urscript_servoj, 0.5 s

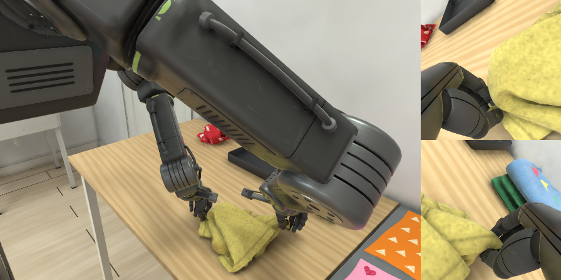R joints 44 38 -92 80 12 -31 67, 494 -162 799, 0 0 -100, 95 32 0, 0, tips 15 40 101, 18 50 105, 3 48 104, -11 44 103, -23 46 92. L joints 58 1 -130 84 31 -80 146, 364 3 793, -4 -2 -100, -88 -48 5, 0, tips 15 -39 101, 18 -52 105, 3 -50 105, -11 -45 102, -24 -46 92. Torso joints 882. Base. Camera -16 -506 1311, 57 71 -42, 78 -63 -1
servoj([0.7646, 0.6689, -1.6094, 1.4034, 0.2129, -0.5449, 1.1743]) # right
rq_move(255) # right
set_thumb([0.015, 0.040, 0.101]) # right
set_index([0.018, 0.050, 0.105]) # right
set_middle([0.003, 0.048, 0.104]) # right
set_ring([-0.011, 0.044, 0.103]) # right
set_little([-0.023, 0.046, 0.092]) # right
servoj([1.0177, 0.0136, -2.2663, 1.4644, 0.5400, -1.3915, 2.5448]) # left
rq_move(255) # left
set_thumb([0.015, -0.039, 0.101]) # left
set_index([0.018, -0.052, 0.105]) # left
set_middle([0.003, -0.050, 0.105]) # left
set_ring([-0.011, -0.045, 0.102]) # left
set_little([-0.024, -0.046, 0.092]) # left
set_torso([0.882])
set_base([0.000, 0.000, 0.0000])

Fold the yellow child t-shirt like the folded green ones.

servoj([0.7717, 0.6791, -1.6088, 1.4248, 0.2235, -0.5578, 1.1672]) # right
set_thumb([0.016, 0.054, 0.093]) # right
set_index([0.017, 0.036, 0.099]) # right
set_middle([0.004, 0.044, 0.102]) # right
servoj([1.0282, 0.0165, -2.2632, 1.4824, 0.5462, -1.4020, 2.5460]) # left
set_thumb([0.015, -0.055, 0.093]) # left
set_index([0.017, -0.036, 0.099]) # left
set_middle([0.004, -0.044, 0.102]) # left
set_torso([0.932])
set_base([0.000, 0.000, 0.0001])
